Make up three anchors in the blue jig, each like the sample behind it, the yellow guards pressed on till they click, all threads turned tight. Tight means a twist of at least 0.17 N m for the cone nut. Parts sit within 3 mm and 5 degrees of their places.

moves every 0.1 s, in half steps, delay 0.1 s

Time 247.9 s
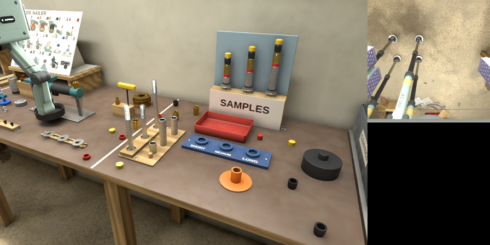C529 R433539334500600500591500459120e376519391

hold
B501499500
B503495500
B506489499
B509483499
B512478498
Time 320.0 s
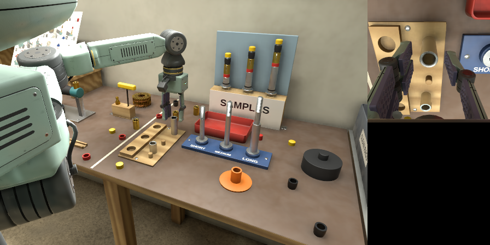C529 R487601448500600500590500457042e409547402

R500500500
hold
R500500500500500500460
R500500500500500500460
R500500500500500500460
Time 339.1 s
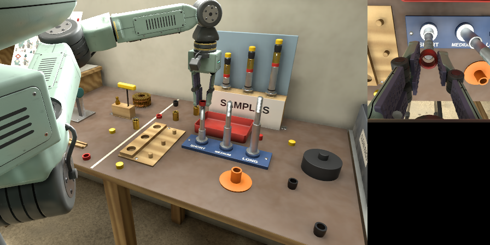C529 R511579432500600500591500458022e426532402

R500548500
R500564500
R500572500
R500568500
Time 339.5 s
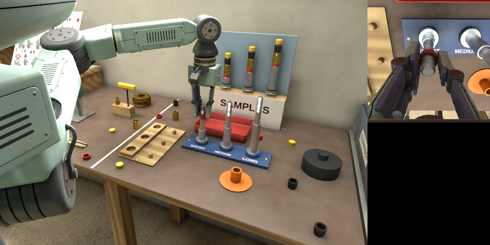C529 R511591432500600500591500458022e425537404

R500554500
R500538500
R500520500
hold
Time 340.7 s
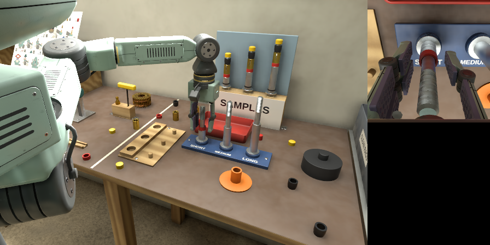C529 R511600432500600500591500458042e424541405

R520484541
R515480568500498500500
R492482588500496500500
R459490594500492500500
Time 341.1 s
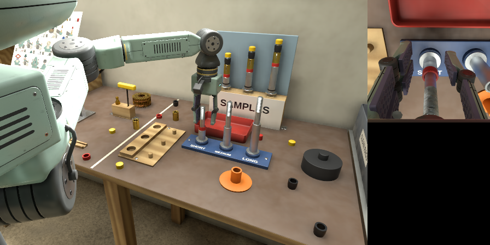C529 R512597444500600500591500459042e431541406

R431498589500492500500
R415504580500492500500
R408506579501492498500
R408506576503490500500
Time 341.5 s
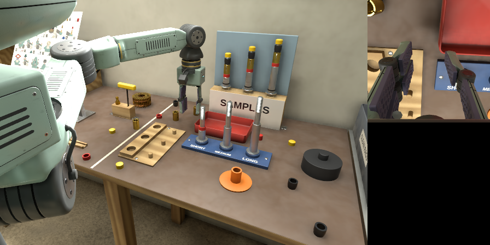C529 R496597461500600499593499464042e426543406

R409508575502490501500
R413512573502490501500
R412524574500490500500
R421532567500492500500
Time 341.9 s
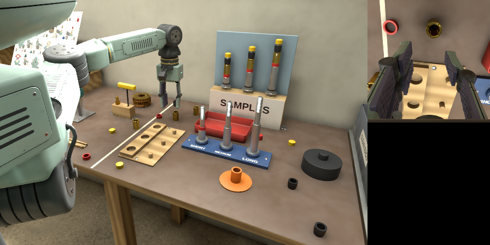C529 R478599476500600499596499471042e423546406

R441536550502494501500
R463530531502496501500
R484516513
R496504505
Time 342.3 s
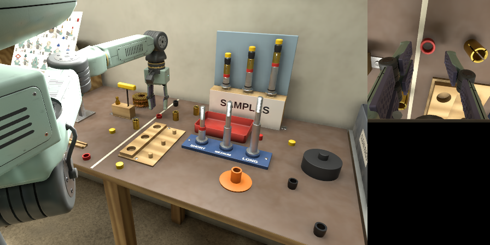C529 R469605484500600499597499474042e423550406

hold
hold
R503522500
R504542498
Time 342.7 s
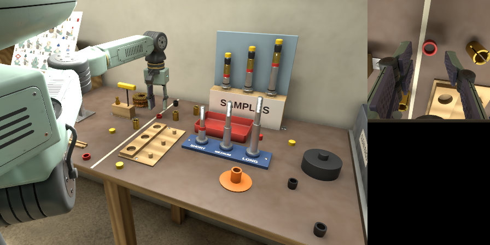C529 R469606484500600500596500474042e424550407

R503550500
R502540501
R500524500
hold
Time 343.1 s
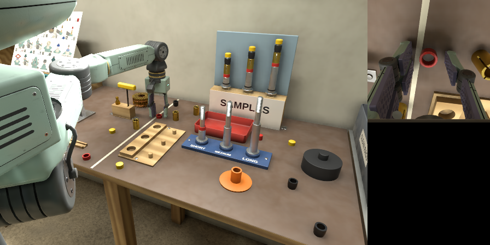C529 R470615484500600499596500474042e423554407

hold
hold
R500500500502500501477
hold
hold
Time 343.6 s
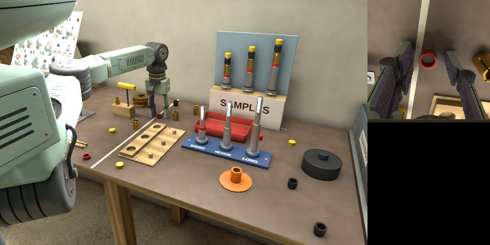C529 R470615484500600500596500474039e423554407

hold
hold
hold
R501484498
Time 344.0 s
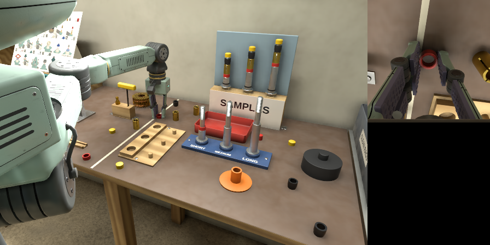C529 R470615484500600500596500474023e423554407

R503456497500500500496
R513430488
R529420470500502500500
R548424451500504500500
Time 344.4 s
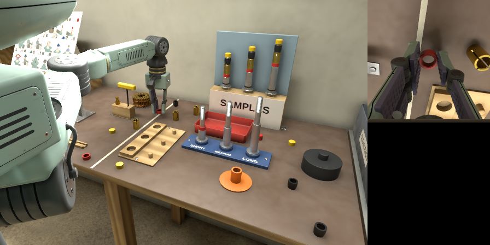C529 R472605482500600500596501474022e422548406

R558436439500506500500
R566448433498506499500
R571454430498506499500
R570456428498506499500
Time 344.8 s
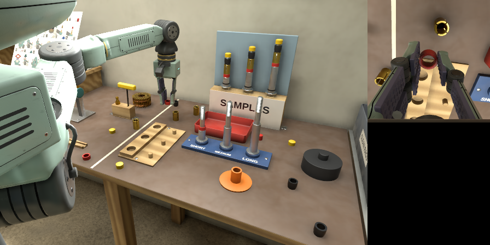C529 R484592470500600501595501470022e422541404

R571458427498506499500
R570460428497506500500
R574458427497506500500e528468495
R573458428500506500500
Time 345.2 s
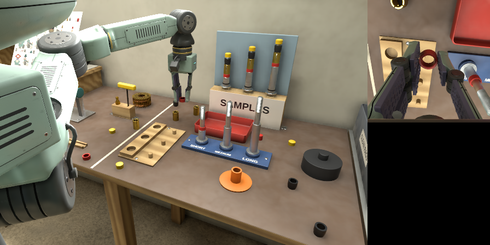C529 R498584455500600500594500466022e426535404

R571460427500506500500
R570462428498506499500
R574460427498506499500
R571462427500504500500
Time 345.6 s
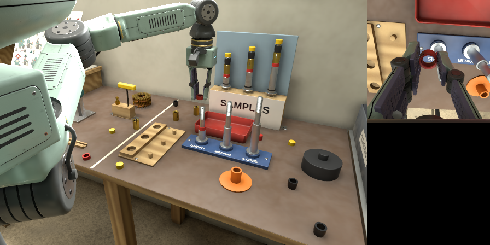C529 R513575440500600501593500462022e433530403

R571464427500504500500
R565470434500506500500
R554480446
R534490466498504499500
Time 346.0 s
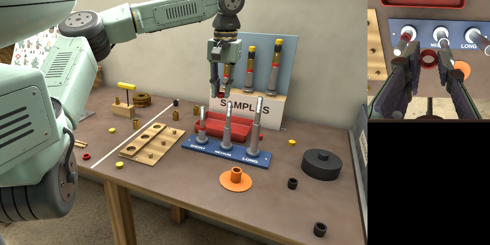C529 R527569426500600501591501459022e442526401

R514496483
R503500497
hold
hold
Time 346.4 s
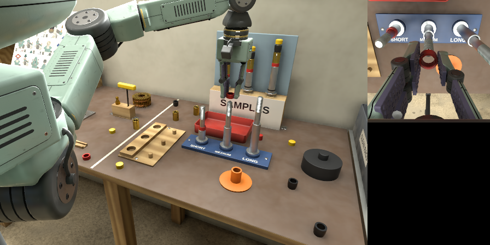C529 R530568422500600500591500458022e444526401

hold
R500512500
R502526501
R502534501
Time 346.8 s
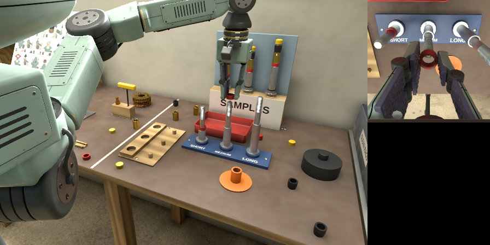C529 R530570422500600500591500458022e444527402

R502536501
R500548500
R500566500
R499572502
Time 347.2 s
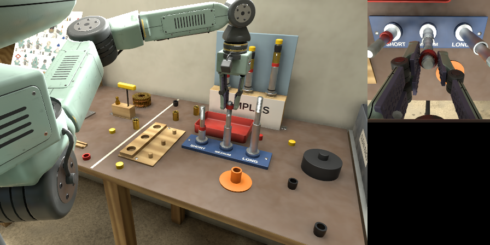C529 R530580423500600500591500458022e443531404

R500568500
R500552500e496516505
R500536500
R500518500
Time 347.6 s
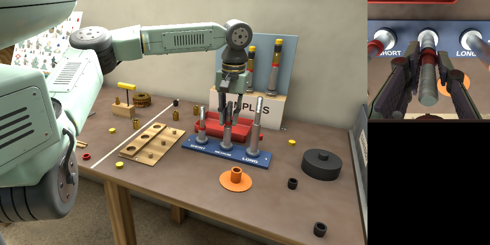C529 R530591423500600500591500458022e442535405

R500506500
hold
hold
R500502500500500500519
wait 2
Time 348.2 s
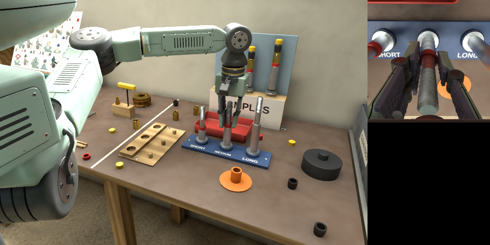C529 R530592423500600500591500458025e441536405

R500500500
hold
hold
R493494486
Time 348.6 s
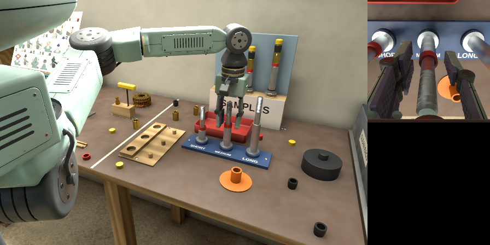C529 R530592423500600500591500458042e441536405

R482486460
R459480443
R432482444
R408492457
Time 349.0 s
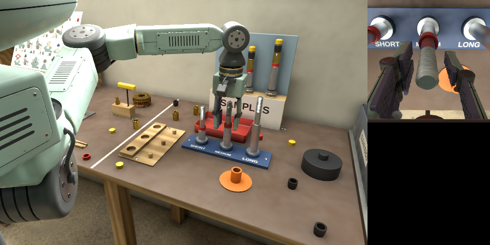C529 R524590415500600501591500458041e432533404

R395502478
R388508495499500502500
R382510501
R383510504
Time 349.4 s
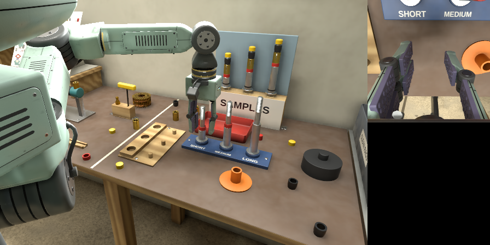C529 R503590410500600501591500458042e410533398

R385512504
R385514504
R384512503
R387512503
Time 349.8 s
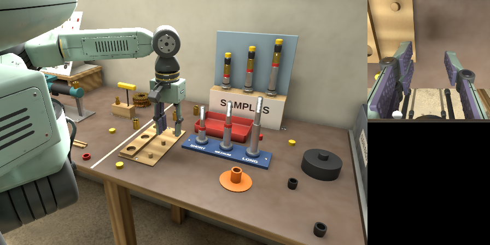C529 R479593411501600501591500458042e389537388

R385512504e413516430
R387512503
R385510504
R387512503
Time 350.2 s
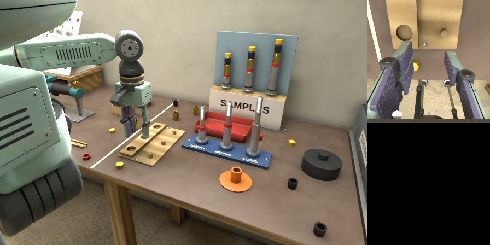C529 R456595412500600501591500458042e371541373

R388514504
R387520503
R390528502
R406534501
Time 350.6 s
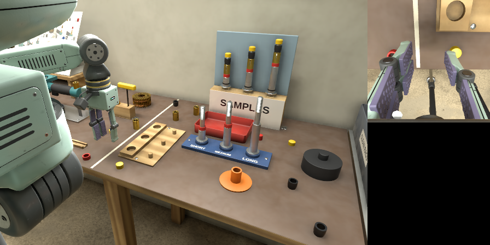C529 R432598412501600501591500458042e359548356

R426536502
R453530502
hold
R497504500
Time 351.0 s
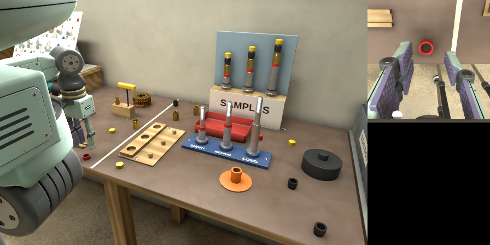C529 R420604413500600501591500458042e356552349

hold
hold
R502522501
R502542501
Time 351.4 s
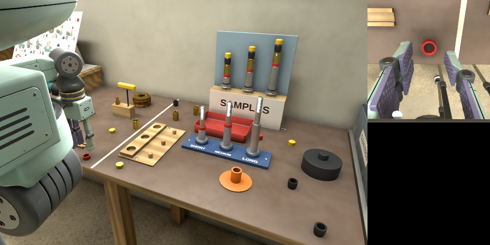C529 R419605413500600501591500458041e356553349

R502550501
R500540500
R500524500
hold
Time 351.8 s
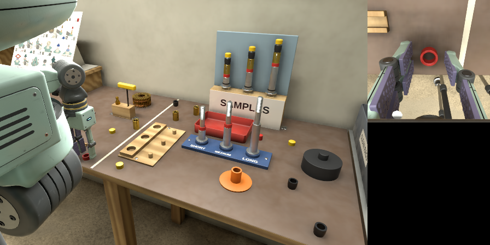C529 R419614413500600500591500458042e355557349

hold
hold
R501500498500500500478
hold
R500500500
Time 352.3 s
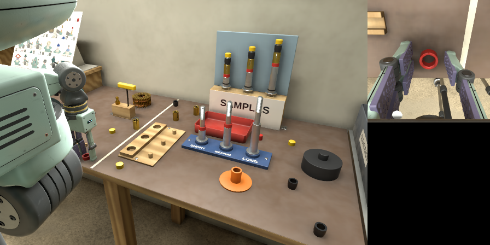C529 R419615413500600501591500458036e355557349

hold
hold
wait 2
R500500500500500500496
R501482498
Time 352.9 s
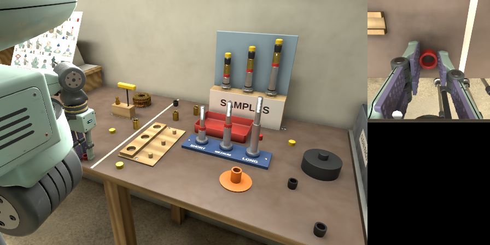C529 R419615413500600501591500458022e355557349

R506452500
R521426500
R550418501
R577424500497502500500
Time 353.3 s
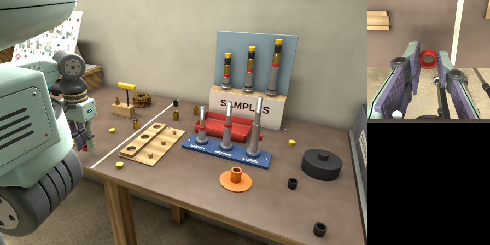C529 R424602413500600501591500458022e357550352

R597440502
R607454502
R611462501e558456577
R612464499
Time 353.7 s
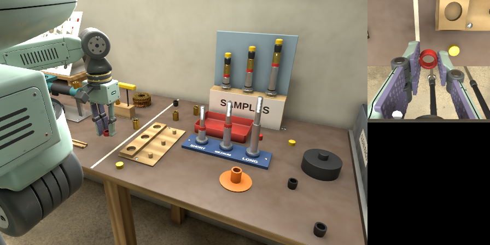C529 R445591413499600499590500457022e368541368

R613464500
R612466502
R612466502
R613466500
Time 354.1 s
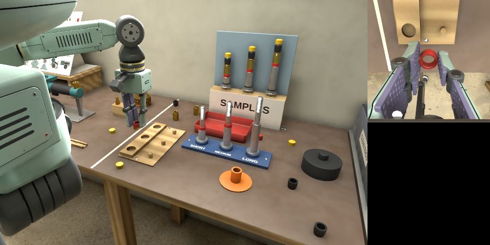C529 R468584413499600499590500457022e384533383

R613466500
R613466500
R611466501e598466540
R611466501e599474535
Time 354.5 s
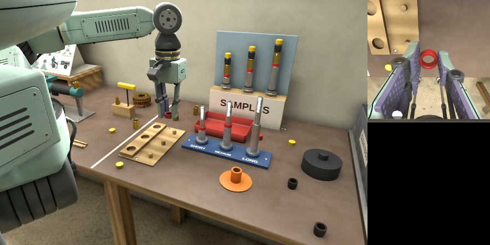C529 R491577413499600499590500457022e404527393

R612464502e605500541
R611466501e606508536
R613466500e611496525
R612466499e614484512
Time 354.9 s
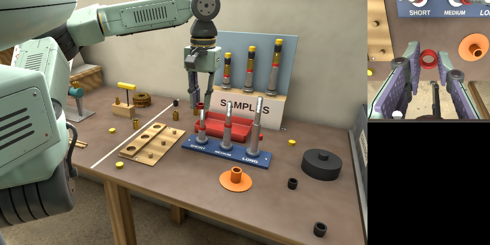C529 R514570413499600499590500457022e426526400

R611466501
R612466502
R611470501
R603474500
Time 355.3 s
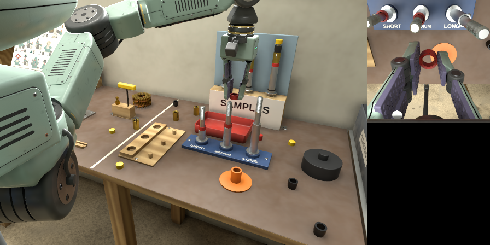C529 R537563413499600499590500457022e451523400

R584482501
R556490503
R524496503
R503500503
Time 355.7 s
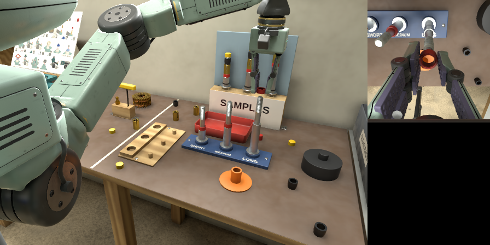C529 R549560413500600499590500457022e464523397

hold
hold
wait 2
R500502500
hold
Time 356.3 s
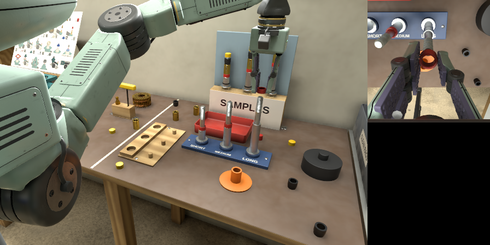C529 R549560413500600499590500457022e464523397

hold
hold
R499512502
R500524503
R500532503
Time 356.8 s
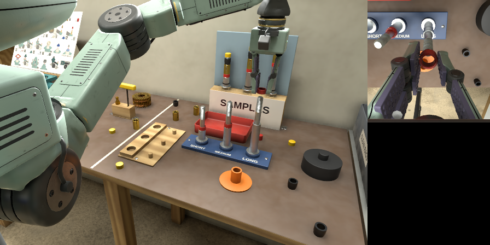C529 R549562413500600499590500457022e463524397

R500534500
R500548500
R500564500
R500574500
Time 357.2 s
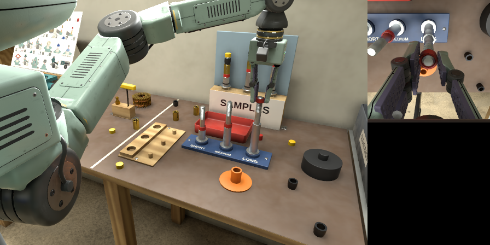C529 R549571414500600500590500457022e462529400

R500568500
R500550500
R500536500
R500518500
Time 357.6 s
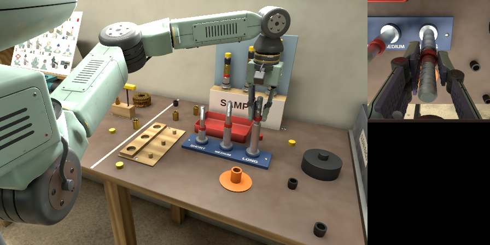C529 R549583413500600499590500457022e460534402

hold
hold
R500502500502500501519
hold
